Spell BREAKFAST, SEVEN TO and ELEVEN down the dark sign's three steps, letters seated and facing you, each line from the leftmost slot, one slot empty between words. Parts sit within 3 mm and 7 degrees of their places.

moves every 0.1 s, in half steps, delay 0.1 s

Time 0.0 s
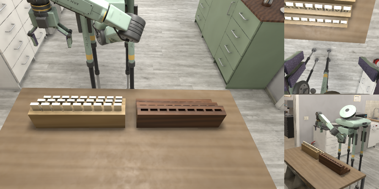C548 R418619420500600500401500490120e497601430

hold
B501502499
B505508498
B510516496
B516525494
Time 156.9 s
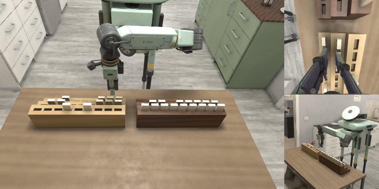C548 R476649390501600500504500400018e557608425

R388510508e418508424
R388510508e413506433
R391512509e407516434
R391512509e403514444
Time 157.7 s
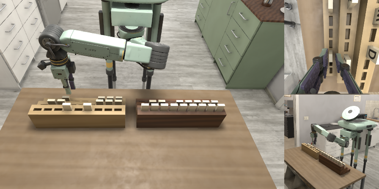C548 R430656394501600501504500400018e518610399

R492530498
R499514498
hold
hold
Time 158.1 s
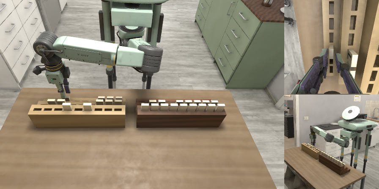C548 R425663394500600500504500400018e515612397

hold
hold
R501526502
R501548502
R501548502
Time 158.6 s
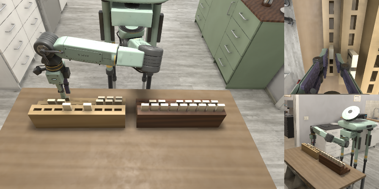C548 R425664395500600500504500400018e515613397

R501534502
R500516500
hold
hold
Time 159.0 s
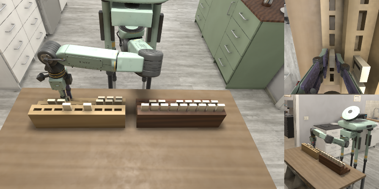C548 R425672395500600500504500400018e515616395

R500500500500500500482
hold
hold
hold
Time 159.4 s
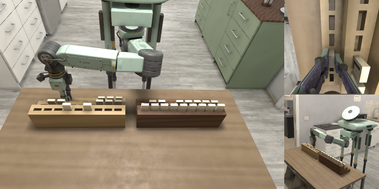C548 R425672395500600500504500400012e516616395

hold
hold
R500492500
R500474500
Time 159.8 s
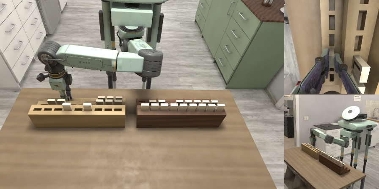C548 R425672395500600500504500400011e515616395

R502456499
R500446500
R512440500
R533436502
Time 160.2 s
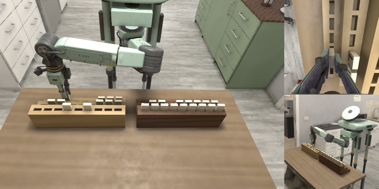C548 R426662395500600500504500400011e515613397

R563446502
R589468504
R604488503
R609500504
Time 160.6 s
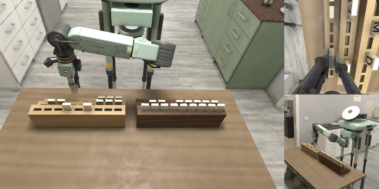C548 R440653395499600499504499400011e526610402

R610504506
R609506504
R609506504
R609504504e587522568
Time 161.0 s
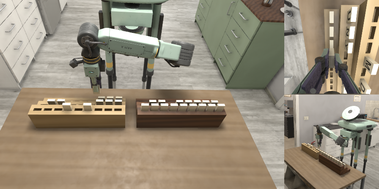C548 R464653396499600499504499400011e547615411

R609504504e584512582
R610506506e577502595
R609506504e570502599
R609504504e561500603
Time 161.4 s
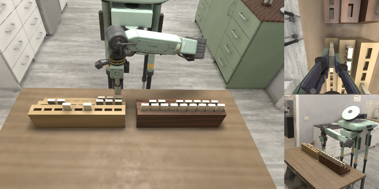C548 R487654397500600500504500400011e566619428

R609504504e551504602
R610504506e541500605
R608504505e531496604
R609504504e520486603
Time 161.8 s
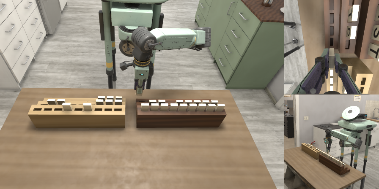C548 R511655398499600500504500400011e577620451

R611502503e518500591
R608502505e511504578
R609504504e504500575
R609504504e501500565
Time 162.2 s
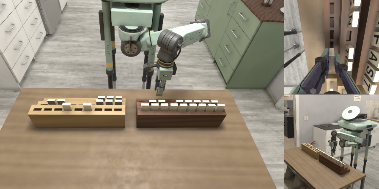C548 R534656399499600500504500400011e581620471

R609504504e496490559
R611504503e497494552
R608502502e500508534
R609504504e502514524
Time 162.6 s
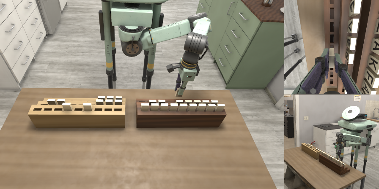C548 R558657401499600500504500400011e581619484

R607506503e495492523
R609506504e494488519
R602514503e500504509
R592530502
